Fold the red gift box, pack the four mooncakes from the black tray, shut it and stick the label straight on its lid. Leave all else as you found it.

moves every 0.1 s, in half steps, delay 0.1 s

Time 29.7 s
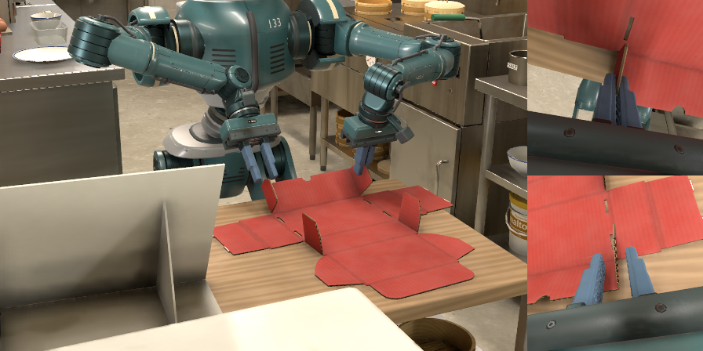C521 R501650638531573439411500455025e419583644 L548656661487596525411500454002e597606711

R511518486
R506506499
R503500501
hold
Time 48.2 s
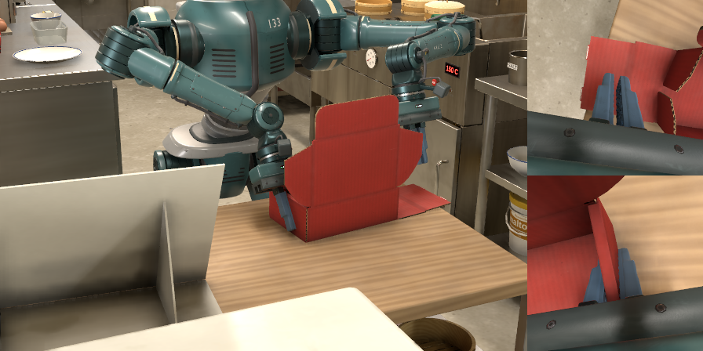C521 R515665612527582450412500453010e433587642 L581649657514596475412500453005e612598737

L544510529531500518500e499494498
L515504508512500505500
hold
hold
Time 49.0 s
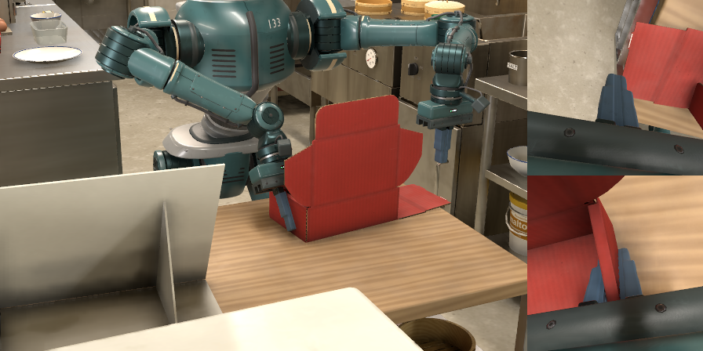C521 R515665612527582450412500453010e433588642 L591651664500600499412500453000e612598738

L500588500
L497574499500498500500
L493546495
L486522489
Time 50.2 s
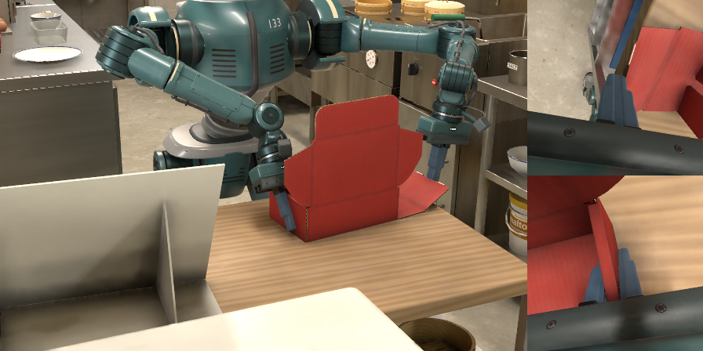C521 R515665612527583450412500453010e433588642 L586660663481597489415478452000e613604742

L469482480481500532500
L467490479481500532500
L469506478483500529500
L475524481488500517500
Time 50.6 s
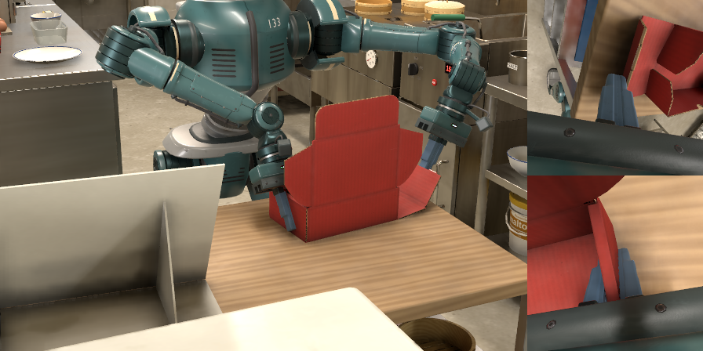C521 R515665612527583450412500453010e433587642 L580656659458587476424451457000e614606747

L479540486496500506500
L482550487502500499500
L483536488505502493500
R501504497500500500500 L501506497500500500505
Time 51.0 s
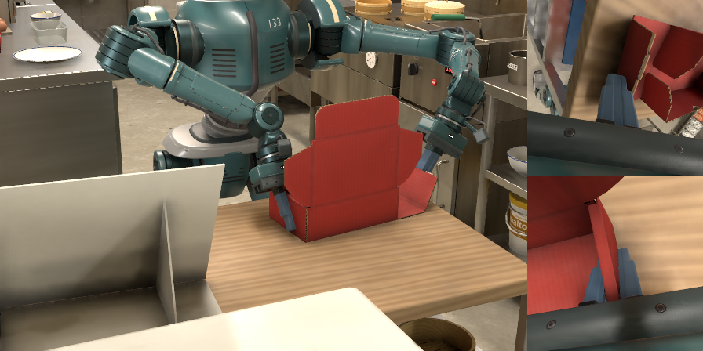C521 R515666612527583450412500453010e433587642 L577660657454584473427446458000e614609747

hold
hold
hold
hold
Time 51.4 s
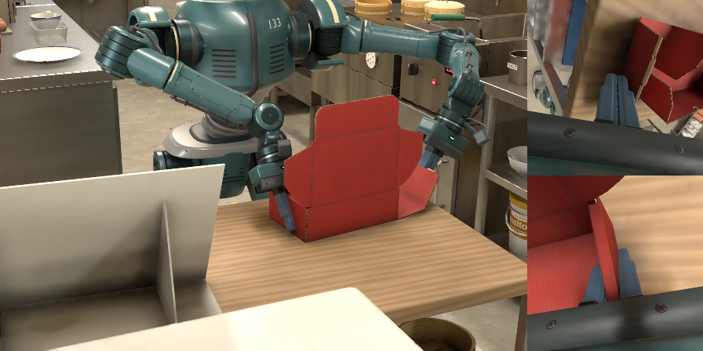C521 R515665612527583451412500453009e433587642 L577661657453584473427446458000e614609747

R499510498 L487504493504500495500
R499518498 L479510486505500493500
L482518487
L492522493501500497500
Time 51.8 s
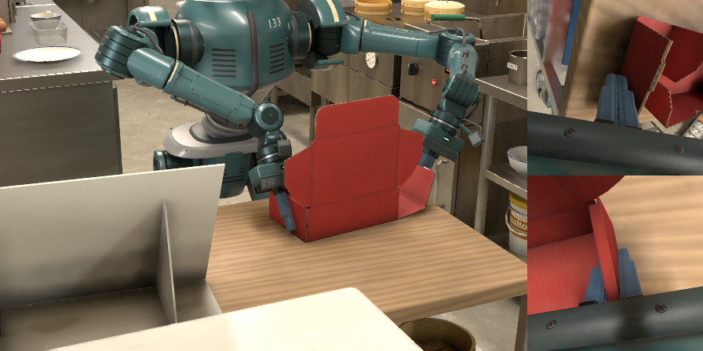C521 R515666612527583451412500453009e433587642 L575662656456586475425450457000e613609744

L492506493504500495500
L489484492506500490507
L486466489510500484500
L479456486514500479518
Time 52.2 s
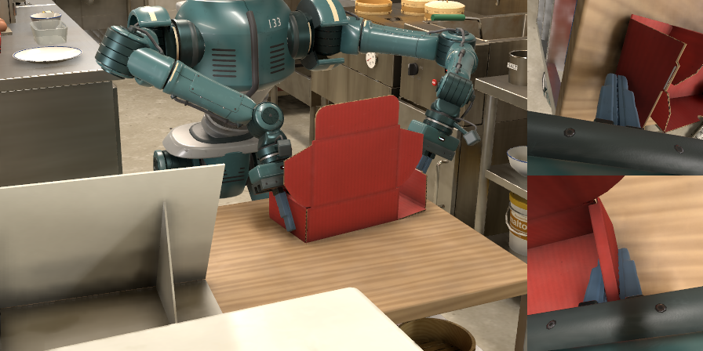C521 R515666612527583451412500453009e433587642 L573661655462590478422456455003e613608742

L471454483515500477500
L469456480514500475500
L479472486510500484500
L495492494504500494500
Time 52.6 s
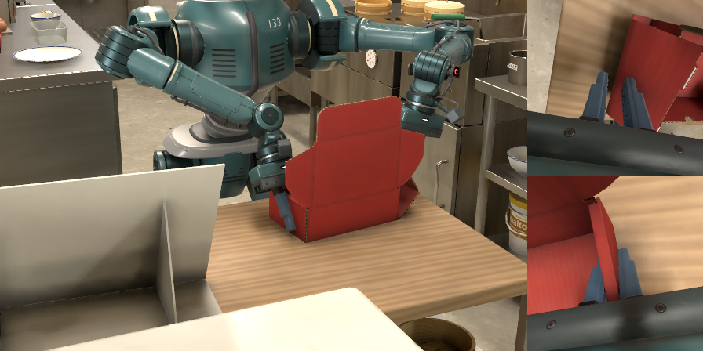C521 R515666612527583451412500453009e433587642 L568651651478597488416475452018e609602730

L501502497
hold
L495500496502500499514
L482492487506502490500e484484468
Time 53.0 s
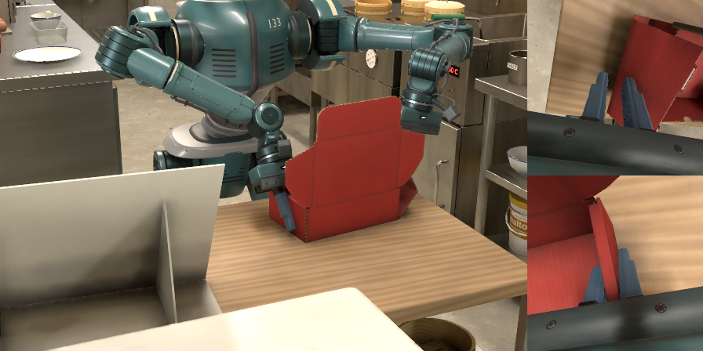C521 R515666612527583451412500453009e433587642 L568651651480597488416476452018e608601728

L466486477511502481528e468472442
L459490472511502478500e460474435
L461498473512500480524e458482439
L469506478510500484500e459486447
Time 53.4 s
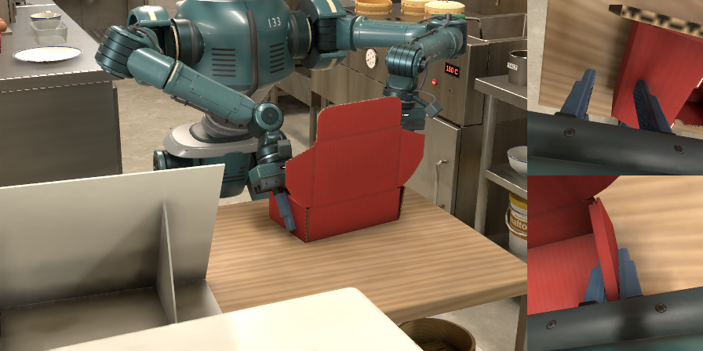C521 R515666612527583451412500453009e433587642 L560648647493600496413491452050e602596718

L473512482507500487500
L480522488504500494500
L487530488498500496487
L492530488487500493500
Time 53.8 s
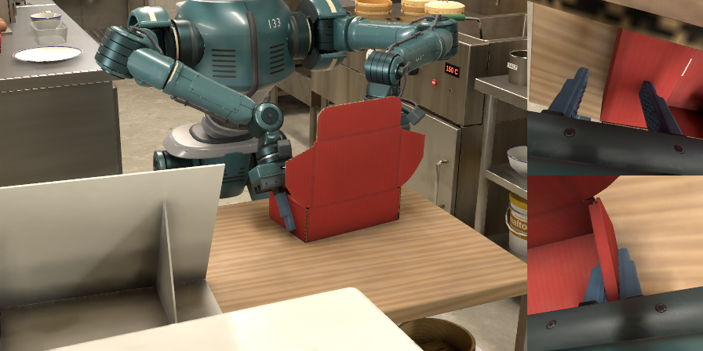C521 R515666612527583451412500453009e433588642 L555651644501600500413500451060e595595709

L497524486477500485484
L503520485470500481500
L507520483469500482496
L513522482469500482500
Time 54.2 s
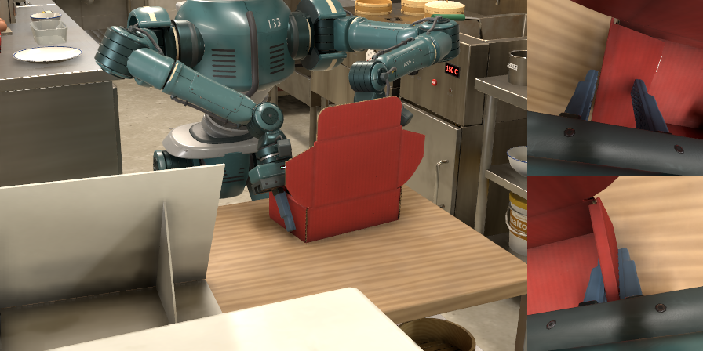C521 R515666612527583451412500453009e433588642 L554656641511598481413500451037e596596710

L517528480469500482493
L520532481470500481500
L520534481471500483492e505514504
L518526486480500488500e505510504
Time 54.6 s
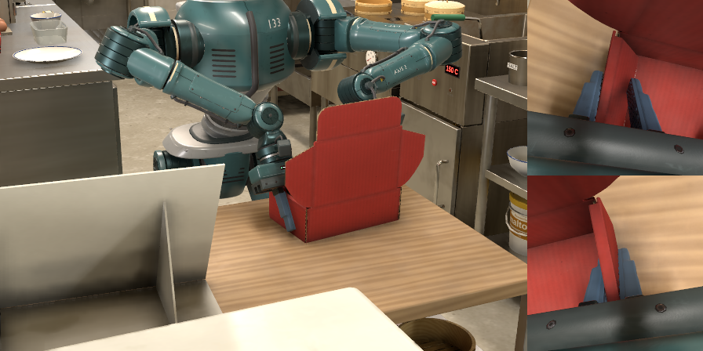C521 R515666612527583451412500453009e433588642 L557661638523588458412500452026e598598712

L515516495490500494489e505508506
L516516496495498496500e501506502
L518518495497498495490
R500518500 L520518494499498494490
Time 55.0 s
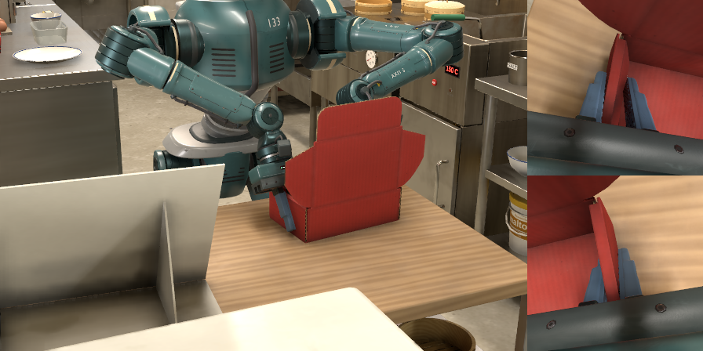C521 R515666612527583451412500453009e433587642 L558661637525583450412498453022e600599714

L516518496502496495490
hold
hold
hold
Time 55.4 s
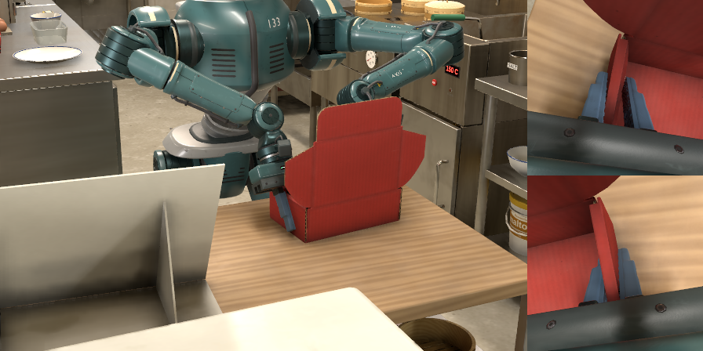C521 R515666612526583451412500453009e433588642 L558661636525582448412497453019e600599714

L513512498
L511506499504498494510
L509500500
L504494503503498496491
L503492501
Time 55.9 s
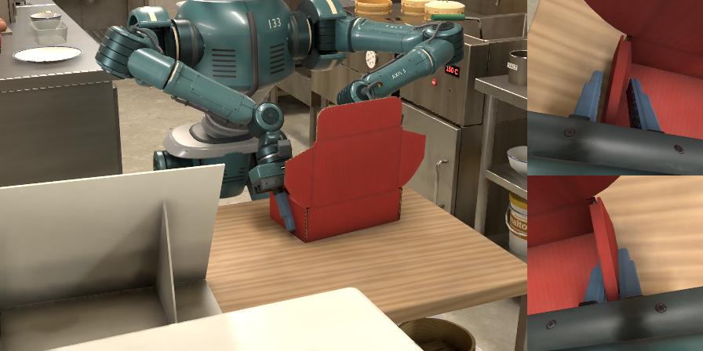C521 R515666612526583451412500453009e433587642 L559661637527582449412499452029e600599714

L507496501
hold
hold
L509502500501498497491
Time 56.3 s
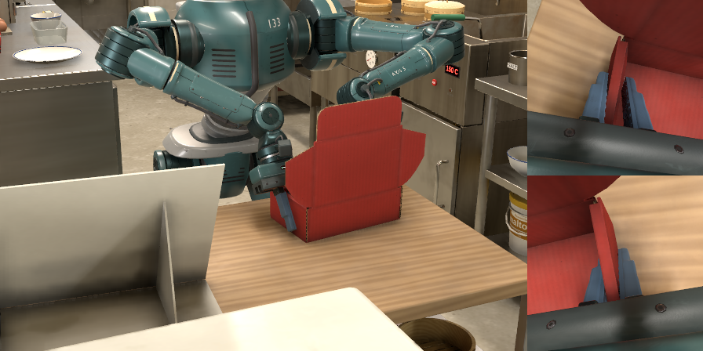C521 R515666612527583451412501453009e433588642 L559660637526582449412499452018e600598715

hold
hold
L505504497503498496494
L505504497503498496494
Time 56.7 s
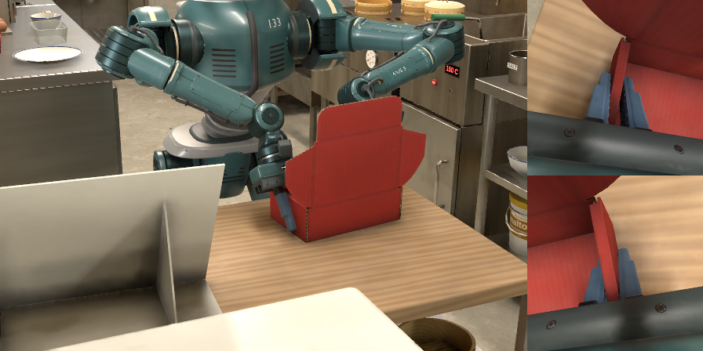C521 R515666612527583451412501453009e433588642 L559660637527582449412499452011e600598715

L503502496502498499495
hold
hold
L503516496502498499507
L503528496
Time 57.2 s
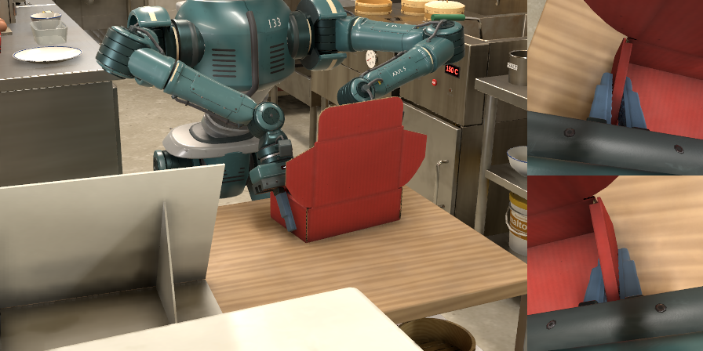C521 R515666612526583451412500453009e433587642 L560660637528582450412500452009e600598715

L504538495
L504548495
R499518498 L504558495503500501507
L505548497
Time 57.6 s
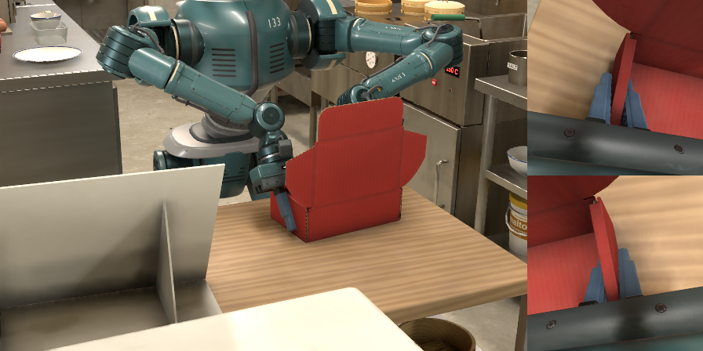C521 R515666612526583451412500453009e433588642 L560665637528582450412500452010e600600714

L504534498
hold
hold
hold
hold
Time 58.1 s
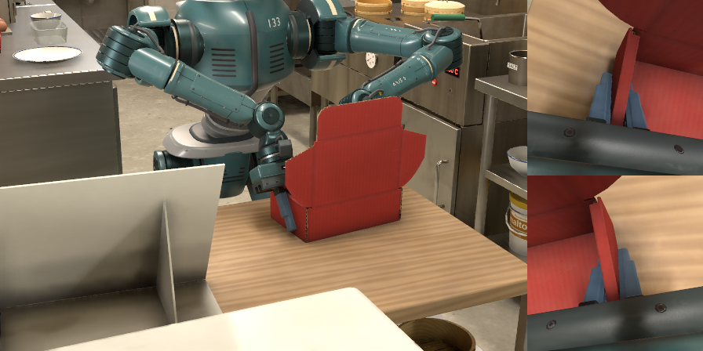C521 R515666612526583451412500453009e433588642 L560666637527583451412500452009e600602714

R498524496497500499509 L505530497499498498509
R500528496497500499510 L505532497499498498510
R500534496496500497508 L504534498496500497507
R499538494495498498500 Le499506498
R499540494
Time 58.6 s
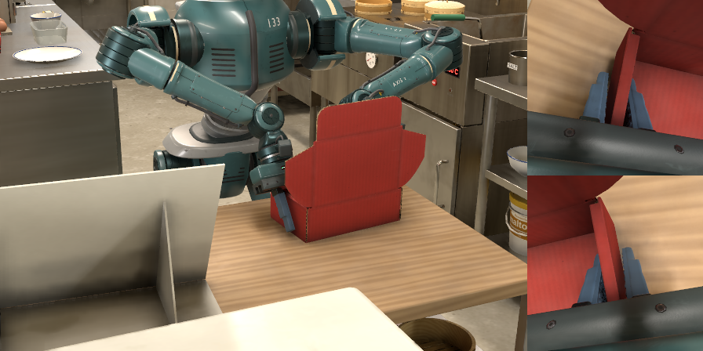C521 R515666612527583451412501453017e433588642 L560666636526583450412499452017e600602714

R497530495496500502507 L504526500498500496508
R495486498499500503500 L500478504502500499500
R491432505501500502507 L495422512505500502507
R488384517505500504500 L485376523509500504500
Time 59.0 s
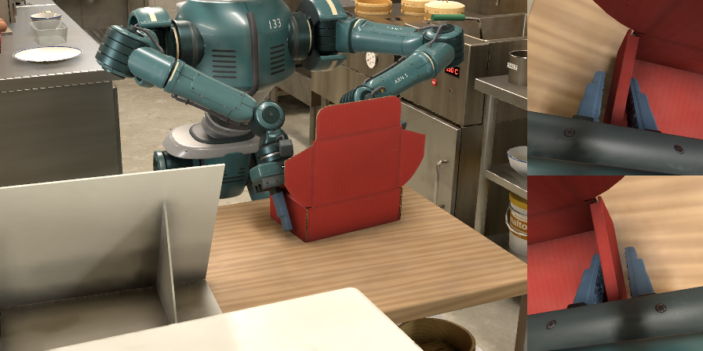C521 R514663612525585453412500452027e433587642 L560663637525585454412500452027e600600714

R480378531513500509509 L484372539516500510500e506436520
R465412515519502511500 L517412547512500514500e526456552
R448446495521504510514 L559450553502500517500e547486588
R435478477520508508500 L589480560496500518500e558516619
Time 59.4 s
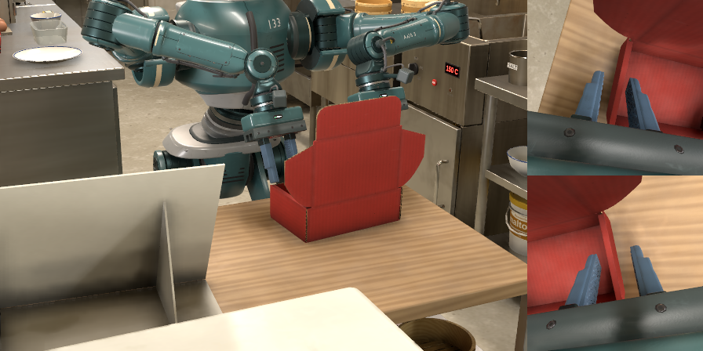C521 R508641616520591463411500453040e426575646 L562639646518590461412497452027e603588721

R424498465516510505519 L597492558493500517500e551528627
R419508460516508505500 L561500536495500512500e526518581
R417510457516508505518 L519502511
R417512455514510506500
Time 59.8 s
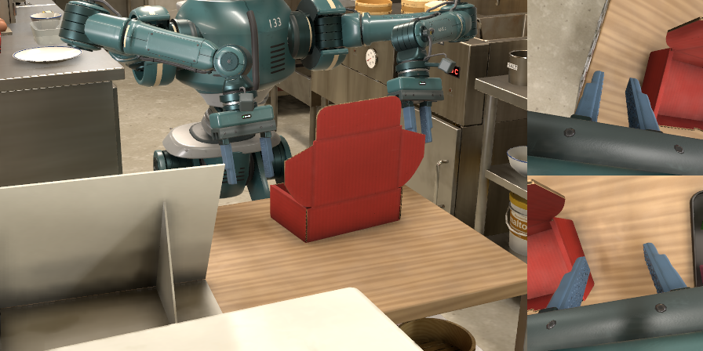C521 R491640609514595474409502459068e415576647 L578637656509590457413486453027e613592745

R415514456514512506506
R408520451509520504500e462512508
R398528440502530504500
R396534436497534504500
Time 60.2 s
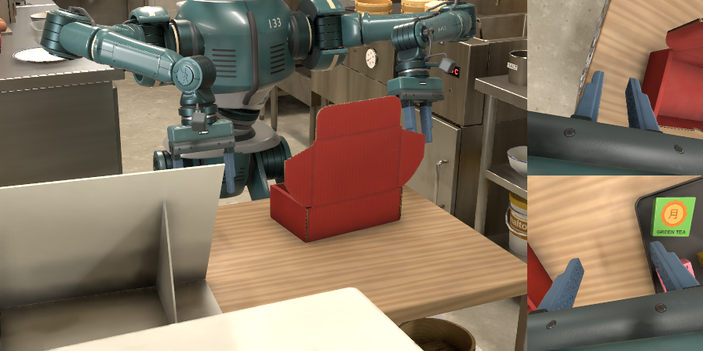C521 R471644598508598481404502472078e405580649 L578637656509590457413486452027e613592745

R400536441497534504500
R440520466499520503500
R481506489
hold
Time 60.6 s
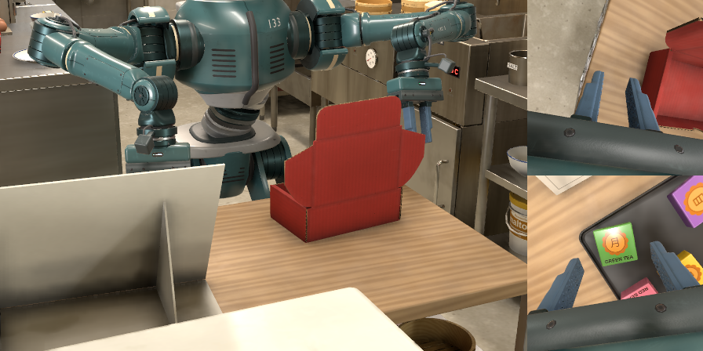C521 R454649588502598479400500491078e398584650 L578637656509590457413486452027e613592745

hold
hold
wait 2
R499500503
hold
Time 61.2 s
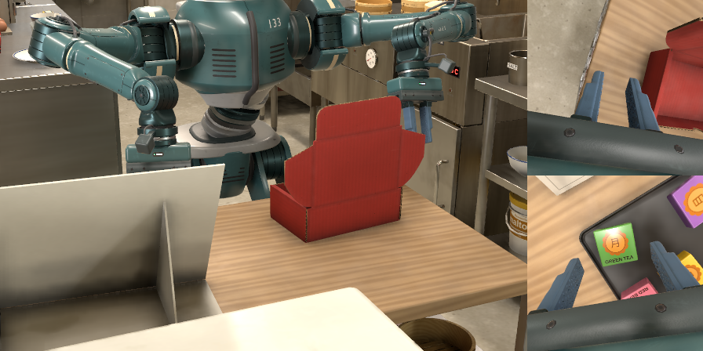C521 R454649588502598479400500491078e399584650 L578637656509590457413486452027e613592745

hold
hold
R501532497500502500492
R501562497500502500490
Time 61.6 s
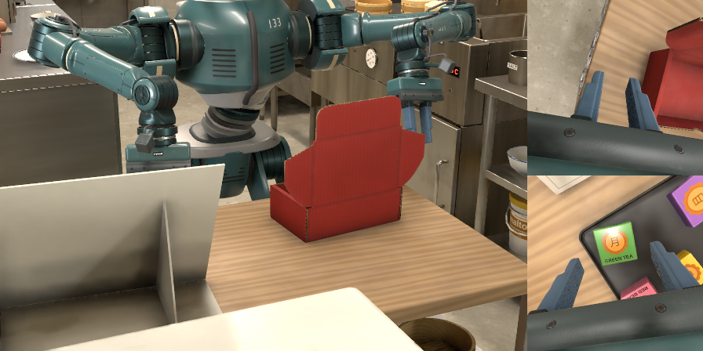C521 R454650588502598479400500491077e398584650 L578637656509590457413486452027e613592745

R499562498e506514495
R500546500e506512495
R503532501e503514496
R500526500e503512496
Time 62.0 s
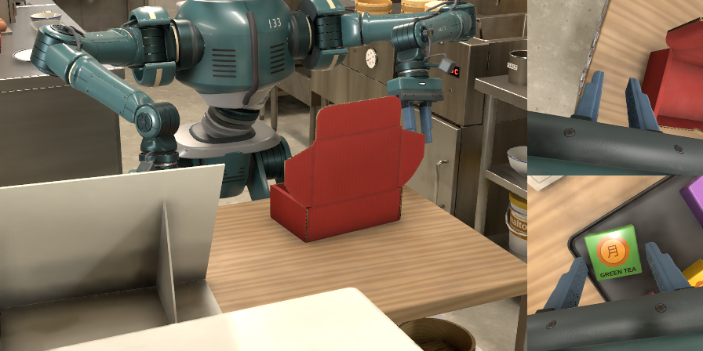C521 R454662588502598479400500491068e400588649 L578637656509590457413486452027e613592745

R498516501e502502499
hold
hold
R500500500500500500484
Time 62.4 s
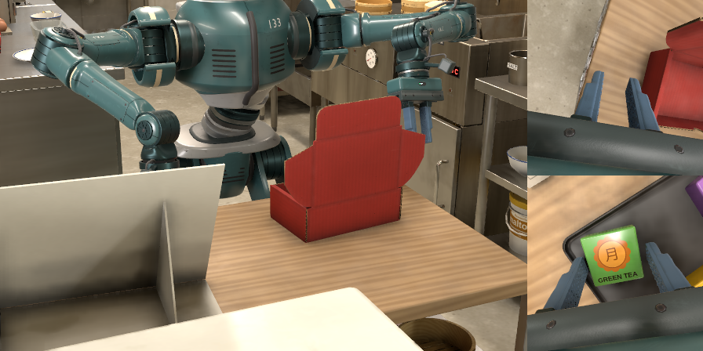C521 R454665588502598479400500491068e400589649 L578637656509590457413486452027e613592745

hold
hold
hold
hold
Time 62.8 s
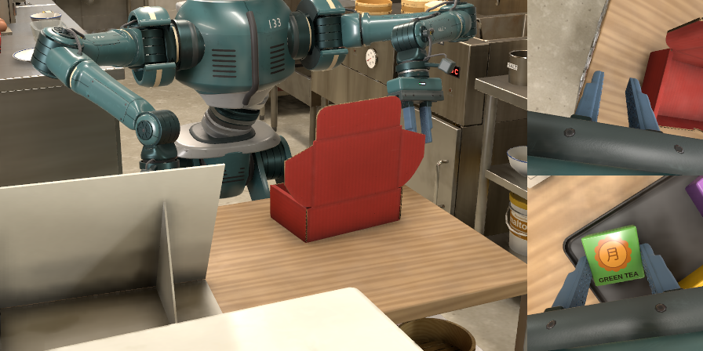C521 R454665588502598479400500491056e400589649 L578637656509590457413486452027e613592745

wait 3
R499502498
hold
hold
R500450500
R506404504500498500500
R530404514500490500500
